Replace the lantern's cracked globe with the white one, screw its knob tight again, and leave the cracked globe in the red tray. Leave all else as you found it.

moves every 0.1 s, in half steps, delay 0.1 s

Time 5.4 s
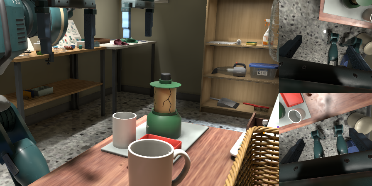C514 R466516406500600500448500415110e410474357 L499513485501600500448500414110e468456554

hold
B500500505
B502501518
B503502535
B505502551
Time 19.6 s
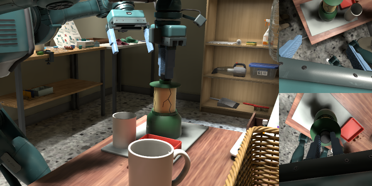C514 R518537446500600500539500408024e463484395 L497524484525587457413500450110e462489579

hold
R500500500500500500513
hold
hold
R500500500
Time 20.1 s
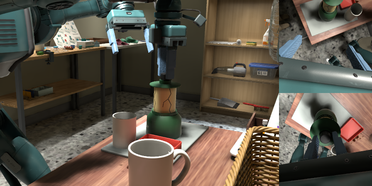C514 R518537446500600500539500408037e463484395 L497524484525587457413500451110e462489579

R500500500502508500500
R500500500502550500500
R500500500500594500500
R500500500500618502500
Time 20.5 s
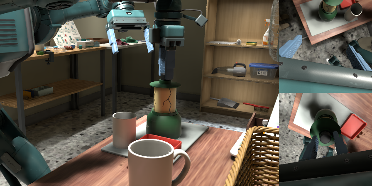C514 R518537446500600500517500401037e463484395 L497524484525587457413500451110e462489579

R500500500500624502500
R500500500500624500500
R500500500500624500500
R500500500500624500500e495482503
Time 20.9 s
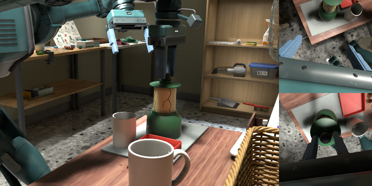C514 R518537446500600500434500424037e462482396 L497524484525587457413500451110e462489579

R500500500500624500500
R500500500500624502500
R500500500500624502500
R500500500500624500500
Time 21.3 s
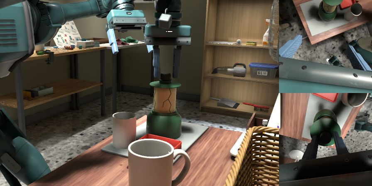C514 R518537446499600500400499504037e462479396 L497524484525587457413500450110e462489579

R500500500500624500500
R500500500500624500500e494480507
R500500500500624500500
R500500500500624500500
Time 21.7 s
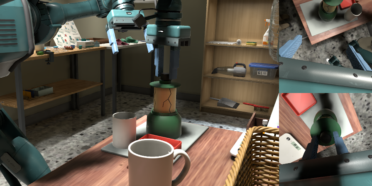C514 R518537446500600500441500580037e461476398 L497524484525587457413500450110e462489579

R500500500500624500500
R500500500500624502500
R500500502500624502500
R500500500500624500500
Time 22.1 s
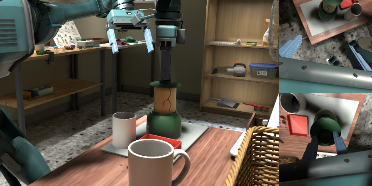C514 R518537446500600500526500597037e460473399 L497524484525587457413500451110e462489579

R500500500500624500500e491476512
R500500500500622500500
R500498500500614502482
R500500500500574502500
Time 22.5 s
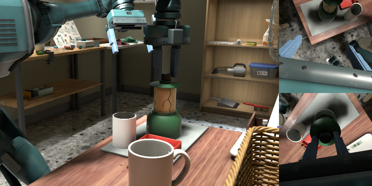C514 R518537446500600500591500541037e459469402 L497524484525587457413500450110e462488579

R500500500500530500500
hold
hold
hold
R500500500500492500500
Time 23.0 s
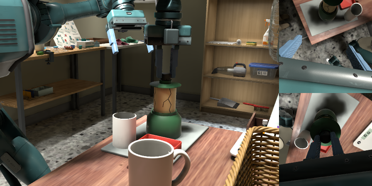C514 R518537446500600500598500519025e458468403 L497524484525587457413500451110e462488579

R500500500500450500500
R500500500500404500500
R500500500500382498500
R500500500500378498500
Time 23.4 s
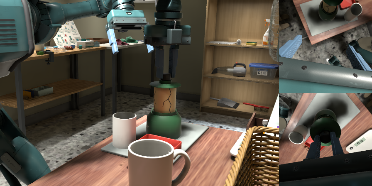C514 R518537446500600500586500552025e459469402 L497524484525587457413500450110e462488579

R500500500500376500500
R500500500502376500500
R500500500502376500500e502512490
R500500500500376498500
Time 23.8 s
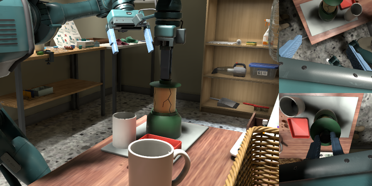C514 R518537446500600500514500599025e460474399 L497524484525587457413500450110e462488579

R500500500500376498500
R500500500502376500500
R500500500500378500500
R500498498500376500500
